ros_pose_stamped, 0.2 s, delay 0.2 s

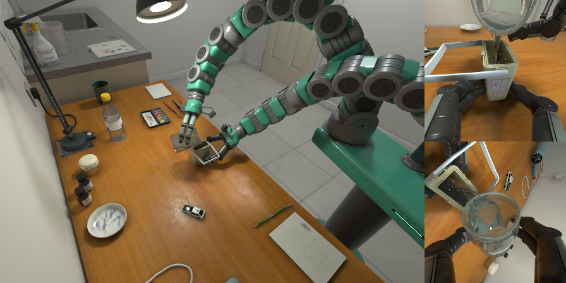R 678 -359 873, 45 60 -66, 24 63 74, 60, tips 0 -42 145, 12 34 146, -12 36 147. L 599 -358 780, 89 3 -45, 4 -100 0, 33, tips 0 28 145, 12 -24 147, -12 -22 146. Camera 825 223 1415, -29 -68 -67, -93 36 4
right_pose: {position: {x: 0.6776, y: -0.3591, z: 0.8732}, orientation: {x: 0.207, y: 0.887, z: 0.378, w: 0.168}}
right_gripper: {position: 0.0600}
right_thumb: {thumb_x: 0.0000, thumb_y: -0.0419, thumb_z: 0.1453}
right_index: {index_x: 0.0115, index_y: 0.0341, index_z: 0.1461}
right_middle: {middle_x: -0.0115, middle_y: 0.0362, middle_z: 0.1466}
left_pose: {position: {x: 0.5991, y: -0.3580, z: 0.7797}, orientation: {x: -0.852, y: -0.016, z: -0.524, w: 0.010}}
left_gripper: {position: 0.0331}
left_thumb: {thumb_x: 0.0000, thumb_y: 0.0275, thumb_z: 0.1451}
left_index: {index_x: 0.0115, index_y: -0.0237, index_z: 0.1466}
left_middle: {middle_x: -0.0115, middle_y: -0.0217, middle_z: 0.1461}

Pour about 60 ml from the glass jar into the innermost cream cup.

right_pose: {position: {x: 0.6790, y: -0.3596, z: 0.8722}, orientation: {x: 0.225, y: 0.893, z: 0.370, w: 0.123}}
right_gripper: {position: 0.0456}
right_thumb: {thumb_x: 0.0000, thumb_y: -0.0103, thumb_z: 0.1375}
right_index: {index_x: 0.0115, index_y: 0.0103, index_z: 0.1401}
right_middle: {middle_x: -0.0115, middle_y: 0.0114, middle_z: 0.1407}
left_pose: {position: {x: 0.5990, y: -0.3579, z: 0.7799}, orientation: {x: -0.852, y: -0.016, z: -0.524, w: 0.010}}
left_gripper: {position: 0.0177}
left_thumb: {thumb_x: 0.0000, thumb_y: 0.0151, thumb_z: 0.1419}
left_index: {index_x: 0.0115, index_y: -0.0119, index_z: 0.1429}
left_middle: {middle_x: -0.0115, middle_y: -0.0129, middle_z: 0.1432}
